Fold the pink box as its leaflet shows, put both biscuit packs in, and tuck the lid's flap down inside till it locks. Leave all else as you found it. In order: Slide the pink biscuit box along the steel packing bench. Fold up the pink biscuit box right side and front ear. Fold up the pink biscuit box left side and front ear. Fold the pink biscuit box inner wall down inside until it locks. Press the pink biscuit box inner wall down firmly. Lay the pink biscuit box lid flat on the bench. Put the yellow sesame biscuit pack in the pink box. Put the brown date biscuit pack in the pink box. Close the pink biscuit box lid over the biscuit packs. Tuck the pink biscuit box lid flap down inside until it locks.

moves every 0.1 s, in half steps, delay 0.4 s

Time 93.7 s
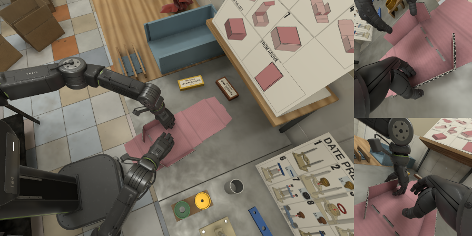C567 R478682299502590543563466569046t512509604i518568605m503568605r490569602l477571591e426673206 L478701329484595528432469566040t513489605i518438605m503433605r489433602l477431592e401644356

R434532455497532474500 Li501477498
R435534457498528476500e398544475 Lt500501500i501476498m500498501
R434534462503518479500e401532468 Li501475498
R433536466506508482500e404520459 Li501475498m500499501
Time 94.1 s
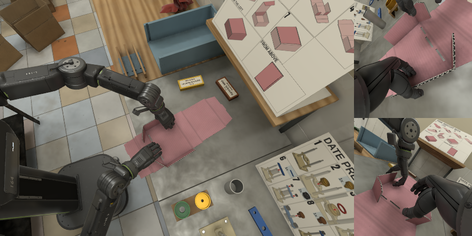C567 R468687291524589539570457556046t512510604i518568605m503568605r490569602l477571591e414683198 L478701329484595528432469567040t513488605i518437605m504432605r489433602l477431592e401644356

R433538472510496485500e412506447 Li501474498
R432540477513484488500e422492438
R431540483516472492500 Li501473498
R432542485519466493500 Li501472497m500500501
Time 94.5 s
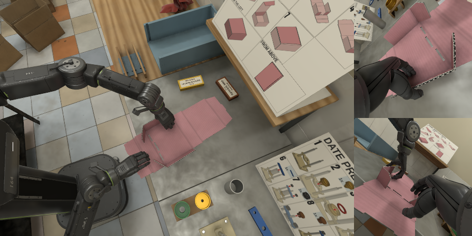C567 R457692284541585534571447546046t512510604i518568605m503568605r490569602l477571591e397690193 L478701329484595528432469567042t512489605i518437605m503432605r489433602l477431592e401644356

R437546488519464495500
R443556488520466497500 Li501471497
R461578492514474498500
R476594496508484500500 Li502470496m500501501
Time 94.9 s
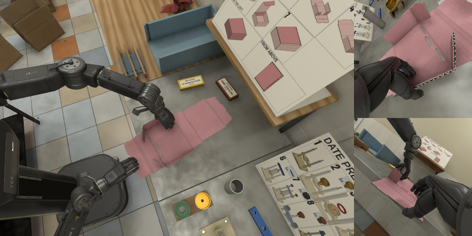C567 R446698280543579544563439548046t512510604i518568605m503568605r490569602l477571591e383690183 L478701329484595528432469567042t512489605i518436605m503432605r489433602l477431592e401644356

R491576498
R498544501 Lm500501500
Li502470496
hold
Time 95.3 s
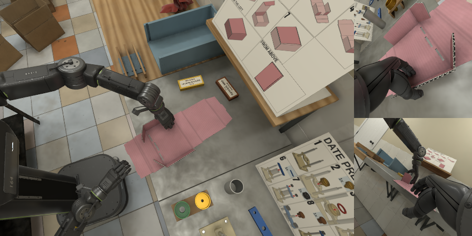C567 R436710279535572560552432552046t512510604i518568605m503568605r490569602l477570591e373687176 L478701329484595528432469567042t512489605i517435605m503432606r489433602l477431592e401644356

R504502499500500500500 Li502469496
Li502469495
hold
hold
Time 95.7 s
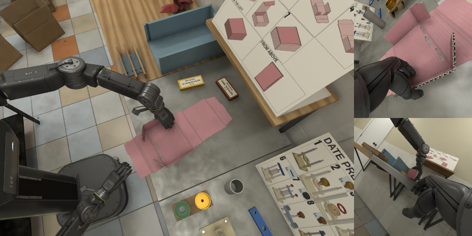C567 R435715279535572561551431552046t512510604i518568605m503568605r490569602l477571591e370689178 L478700329484595528432469567042t512489605i517435605m503433606r489433602l477431592e401644356

R524500514 Li502469495
R542496526
R552474534
R544450532
R530428527502498501500
R521418525
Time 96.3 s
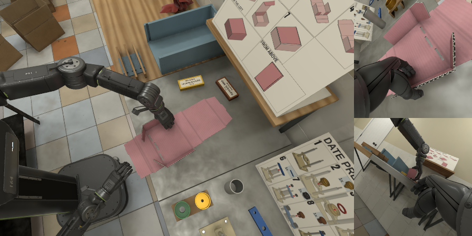C567 R437715280535572561551431552046t512510604i518568605m503568605r490569602l477570591e371689178 L478701329484595528432469566042t512489605i517434605m503433606r489433602l477431592e401644356

R522418529505498503500m500502500 Li503470496
R528422536505498503500
R540430541505498503500 Li503471496
R548438547505498503500m500502500 Lt501498500
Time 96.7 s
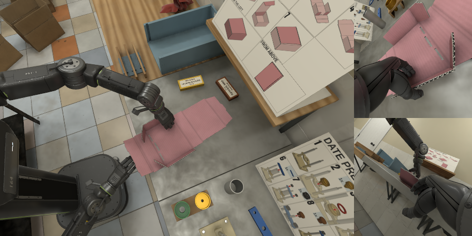C567 R443707285535571561551431551045t512510604i518568605m503567605r490569602l477570591e381689180 L478701329484595528432469566043t512489605i517434605m503433606r489433602l477431592e401644356

R555452552504498501500m500502500
R558464555504498501500e574488547
R557476551503498503500e569484544
R555486543500498506500r499502500e564480539
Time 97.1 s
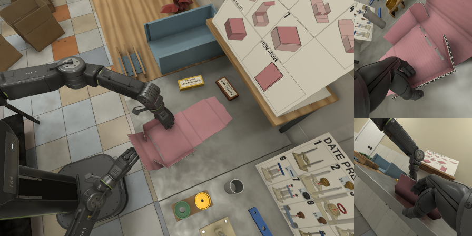C567 R448694291533570563551430550045t512510604i518568605m503568605r490568602l477571591e393687182 L478701329484595528432469566044t512490605i518434605m503433606r489433602l477431592e401644356

R548496533492498510500 Lt500498500
R542506526487498514500m500499500r499503500 Li502472497
R534514518480500520500r500503500
R526520514477500525500
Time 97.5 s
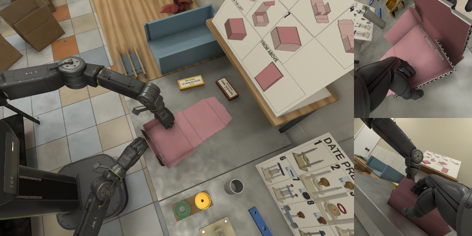C567 R458687301531569565552430549046t512510604i518568605m503570605r490567602l477570592e407684191 L478701329484595528432469566043t513489605i518434605m503433606r489433602l477431592e401644356

R524524512473500530500r500503500
R521526511471500532500
R519526509473500530500
R514524507476500525500r499499501
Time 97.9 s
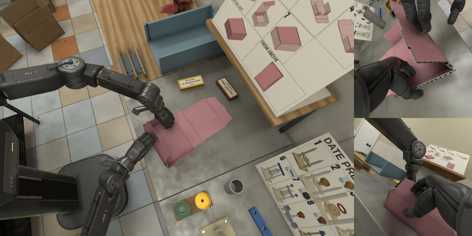C567 R463688304525576560557438554046t512510604i518568605m503569605r490569602l477570592e415680194 L478700329484595528432469566042t512489605i518434605m503433606r489433602l477431592e401644356

R509522504484500517500 Lt501498500
R507518502490500511500r499498501
R502508499r499497501
R502498499499500504500m499498501r499496501 Li503473496
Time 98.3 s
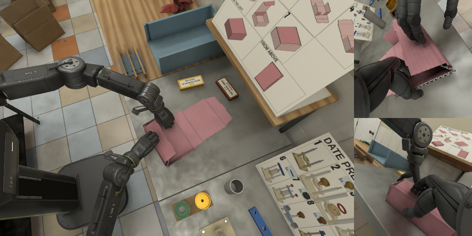C567 R465691305513587548565456562046t512510604i518568605m504569605r490572601l477570592e424673198 L478700329484595528432469567043t512489605i517433605m503433606r489433602l477431592e401644356

R499492496506500498500r499495501
R497490495510500491500m499498501r499495501
R495498495510500491500
R499508496508500492500m501500500 Li502472496
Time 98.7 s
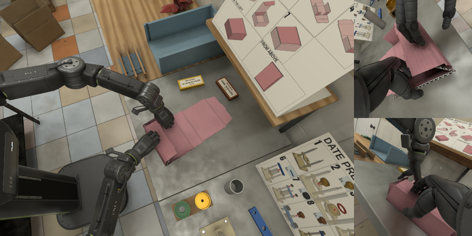C567 R465691306509589544567462564046t512510604i518568605m504570605r489572602l477570592e427670199 L478700329484595527432469567043t512489605i518433605m503433606r489433602l477431592e401644356

R501520498507500494500
R501526498507500494500
R501526498505500497500
Rr500498500
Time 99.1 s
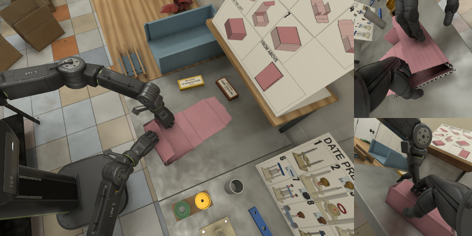C567 R465689305513587548565456562045t512510604i518568605m503568606r489568603l477570592e425672198 L478700329484595527432469567042t513488605i518434605m503433606r489433602l477431592e401644356

hold
Rr499496500 Lt500500499
Rr499495500
Rm499501500
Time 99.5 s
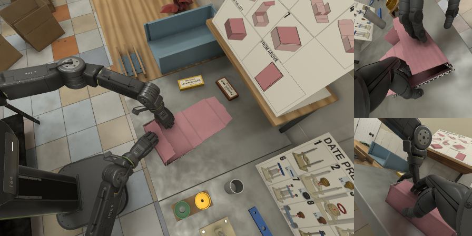C567 R465690305517584551563450560045t512510604i518568605m504568606r489571603l477570592e422674197 L478700329484595528432469566041t513487605i517434605m503433606r489433602l477431592e401644356

R502512499r499494500 Lt499501501
R499512498
R497512497r499493500
R495512495499498504500
R495512495r500492499
Rr500491499
Li503471496
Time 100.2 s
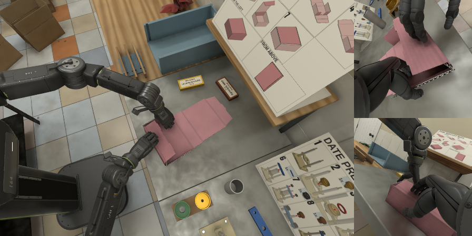C567 R464691305518584552563450560046t512510604i518568605m503569605r489572602l477570592e422675197 L478700329484595528432469566042t513488605i517434605m503433606r489433602l477431592e401644356

Rr500491500
Rm500499500 Lt500500499i503471495
hold
hold
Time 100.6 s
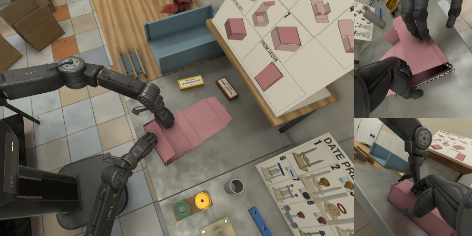C567 R463691304517584552562450560046t512510604i518568605m503569605r489571602l477570592e422675196 L478700329484595528432469567042t512488605i518434605m503433606r489433602l477431592e401644356

R501514498495500505500r500491499 Li503471496
R501516498494500508500
R502520499490500511500 Li503472497
R504522499491502513500r500490500
Li502473497
Rr500489500
Rm500498500
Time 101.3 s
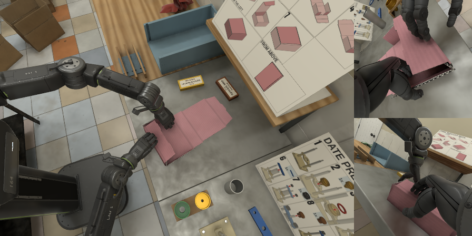C567 R463691304516585551563452561046t512510604i518568605m503569605r489570602l477570592e423674196 L478701329484595528432469566043t512488604i518433604m503433606r489433602l477431592e401644356

hold
Rm500497500r499488500 Li503474497
Rr499487500
R504518499496500507500
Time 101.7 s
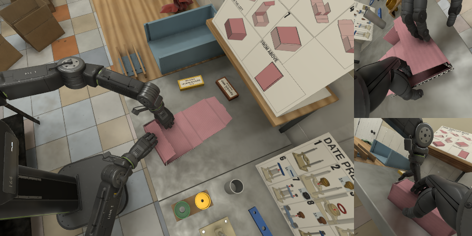C567 R463691304514586548564455562046t512510604i518568605m504570605r490571602l477570592e423673196 L478700329484595528432469566043t512488604i517433605m503433606r489433602l477431592e401644356

R506510498495500505500m499496500r499486500
R510508491495498503500 Li504474496
R519506478492494502500r499486499
R526508466492488500500m500500499
R532510456492484500500m500502500r498491499
R533512454491482498500r498495500e522440459 Li503474497
R535512452491482498500r498498500
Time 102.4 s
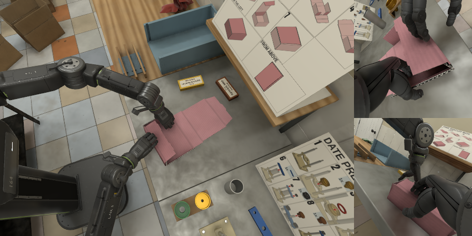C567 R464691304514587547564455563045t512510604i518568605m503567605r490569603l477570592e424672196 L478700329484595528432469566042t512488604i518433605m503433606r489433602l477431592e401644356

R535512453491480496500r498500501 Li503475498
R537512453491478496500r498501501
R536512457490472492500r498503501 Li502476498
R535512460488468487500r498505501
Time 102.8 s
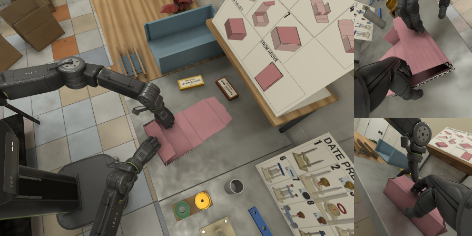C567 R468690298512589545557457570045t512510604i518568605m503568605r490560601l477570592e427665191 L478701330484595528432469566043t512488604i518433604m503433606r489433602l477431592e401644356

R537512461489464482500r498506501
R537510461489462480500r498506501
R536510466489460482500r499506501 L501522498509500510500
R532508473490458486500m500499500 L503520495520498520500
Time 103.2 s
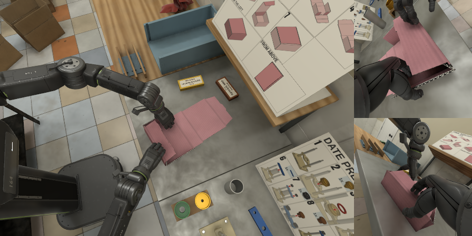C567 R473691290510590541543458580045t513510604i518568605m503568605r489562601l477570592e432650185 L478700329484595528432469566042t512488604i518433605m503433606r489433602l477431592e401644356

R528508480493456489500r500503501 L505518495525498523500t500500501
R527506485494454491500m499497500 L503520495519498518500
R526506489496454491500m499496500r501500500
R523508494496454491500 L498522501t501495500
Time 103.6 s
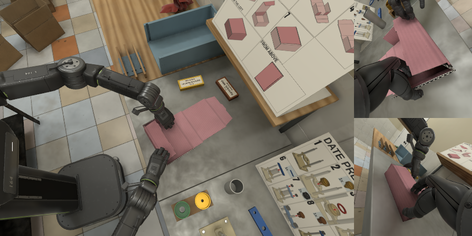C567 R478691284513592538519460590047t513510604i518568605m504571605r488569602l477570592e433647185 L478700329483594529432467566043t512489604i518434605m503433606r489433602l477431592e403643353

R520508499498454492500m499495500e522504554 Lt501494500i500495501m500502500r500504500l500504500
R519508501498454492500r501499500 Lt501487499i500504500m500504499r500506500l500507500
R514508507500460492500 Lt502482497i500508499m500505498
R507508513500470494500m499495501 Lt502484499i500506500m500503499
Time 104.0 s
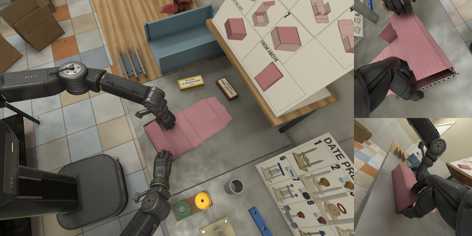C567 R482691281509592538496462592047t513510604i518568605m504571605r488571603l477570592e434650189 L478700329475590536435457562046t512492605i518434605m503433606r489433602l477431592e406641348

R498506517499482496500 Lt501490499m500503500r500502500l500502500
R491506521 Lt500497500r500505500l500504500
R487508522 Lt500499500i500497501
R486510524m499504502 Lt500501500m500499501
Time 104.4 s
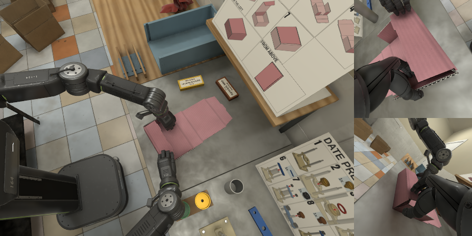C567 R485691281503592540470463588046t512510604i518568605m504570605r489570603l477570592e437651197 L479701328475590536435457562037t512487604i517439604m503436605r489438602l477437592e406642347

R485510522m499507502 Lt501501500i500495501
Rm500507502 Lt501501500
Rm500507502 Lm500497501
Rm500506501 Lt500501501
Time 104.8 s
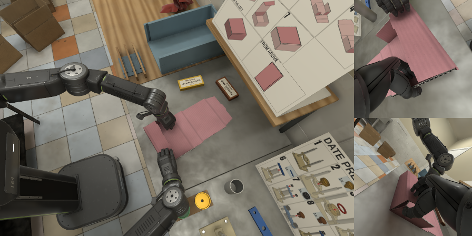C567 R484690284502591541462463585042t512510604i518568605m503561604r490570603l477570592e439651201 L479701328475589537435456562027t512483604i517444604m503441604r489442602l477440592e406642347

Rm500505501
Li501494502
Rt501502501m501502501 Lm500497502
Lt501500500
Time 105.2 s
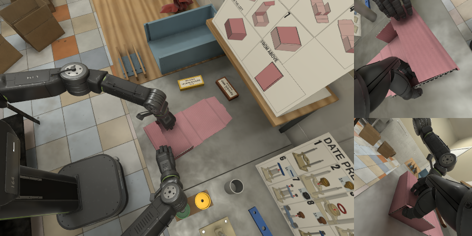C567 R483691286502592540462463585046t512509604i518568605m503567605r490570603l477570592e439651202 L479701328475589537435456562030t512486604i517445604m503441604r489443602l477441592e406642347

R497510503498500499500t501503500m501500500 L493514506
R499514502496500499500i500499500r500498499l500499500 L493516506
R501518502493500498500t501509499i500495500m500497499r500494499l500495500
R501520502t501516498i500491499m500494499 Li500493501
R499518502494500500500t501517498i500490499m500493499r500496500
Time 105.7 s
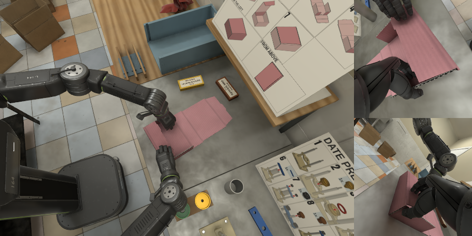C567 R483691286502592540462463585049t512508605i518568605m503571606r490570603l477570592e439651202 L479701328474589537435456562032t512487605i517445604m504441604r489444602l477441592e406642347

R499518504t501512498m500494499
R497516505496500499500t501507499i500490499m500497500r500497500l500497500
Rt500504500i500491500 Lt500499500
Rt500502500i500492500m500500501
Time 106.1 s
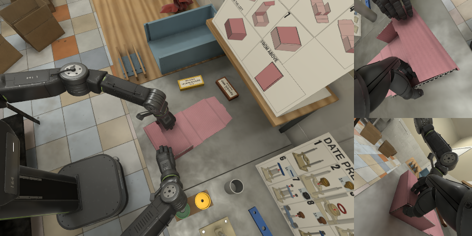C567 R483692286502592539462465586042t513514604i518570605m503568605r490564602l477566592e439651202 L479701328475589537435456562032t513488605i517445604m503441604r489444602l477441592e406642347

Rt500501500i500493500m500501500
Rt501500500i500494500
hold
Rt500499500i500495500m500501500
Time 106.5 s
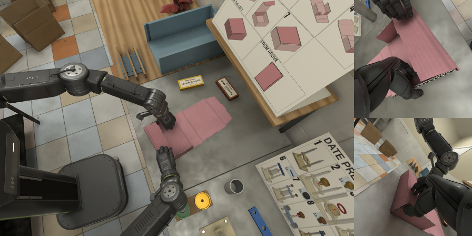C567 R483692286503592538462466586041t512514604i517570605m503566605r490562602l476563592e439651202 L479701328475589537435456562032t512488605i517445604m503442604r489444602l477441592e406642347

R499514504
hold
hold
hold
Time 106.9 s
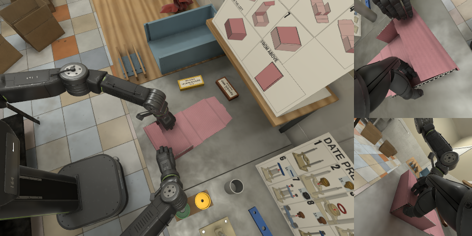C567 R483692286502592538462466586043t512513604i517570605m503567605r490561602l476563592e439651202 L479701328475589537435456562032t512488605i517445604m503441604r489444602l477441592e406642347

R508512490494496510500
R515510479494496518500
R516508473495502522500t500499500i500498500m500501500r500508500l500508500
R508508477495514520500t500498500m501500500l501506500
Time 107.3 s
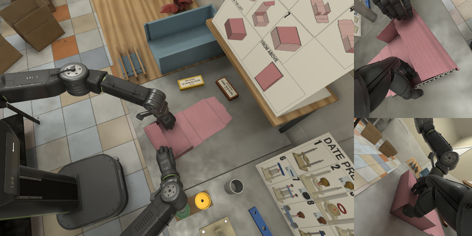C567 R483692286502592538462466586044t512512604i517569605m503567605r490561602l476563592e439651203 L479701328475589537435456562032t512488605i517445604m503441604r489444602l477441592e406642347

R499508482496528518500i501497500
R493508487498538515500i501497500l500502500
R488506495499544513500i501496500m500496500l500502500e482502441
R484506502499546513500m500495500
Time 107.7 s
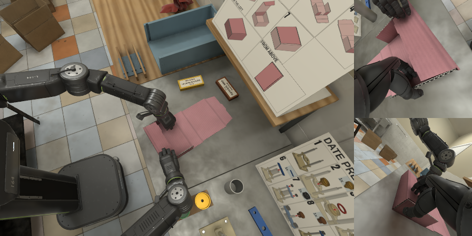C567 R485692283493593537464463586046t512512604i517571605m503570605r490565602l476567592e440651206 L479701328475589537435456562032t512488605i517445604m503442603r489444602l477441592e406642347

R481506507499546513500m499494500
R480506511501546512500i499497500
R477508516501544512500m499495500
R476506519503546512500i499500500m500495500
